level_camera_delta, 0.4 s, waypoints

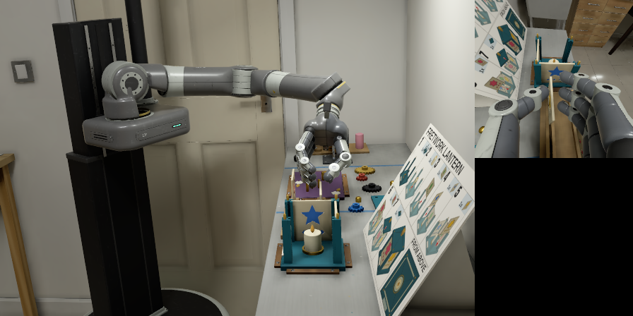R 171 424 1249, -23 58 -78, -97 -7 24, 16, tips 0 -21 176, 30 18 179, 0 19 178, -30 18 178. Base. Camera 568, -2 28 96, 100 7 0

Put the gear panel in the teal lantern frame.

R500550501500500500491t500505500i500495500m500495500r500496500 B500500500
